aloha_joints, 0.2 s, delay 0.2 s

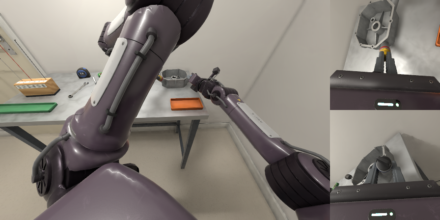R joints 81 -20 -79 38 -15 -5 -68, 669 354 65, 54 80 -24, 58 -57 -59, 29. L joints 140 -10 109 112 70 -3 -56, 508 472 99, 71 3 -70, -48 -71 -51, 4. Torso joints 471. Camera 116 58 387, 53 49 -69, 67 -74 0
[2.437, -0.173, 1.899, 1.962, 1.217, -0.058, -0.973, 0.04, 1.411, -0.341, -1.380, 0.665, -0.254, -0.086, -1.192, 0.26, 0.471]

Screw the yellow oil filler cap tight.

[2.445, -0.174, 1.907, 1.962, 1.203, -0.050, -1.080, 0.31, 1.409, -0.340, -1.380, 0.665, -0.253, -0.083, -1.192, 0.01, 0.471]
